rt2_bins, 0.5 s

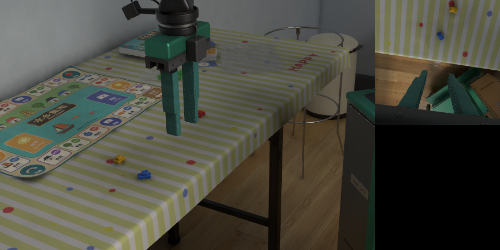R 97 633 138, 0 0 -100, 71 -70 0, 46. Camera -877 813 611, 88 -17 -44, -21 -98 -4

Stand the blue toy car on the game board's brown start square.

0 160 165 90 128 129 203 164
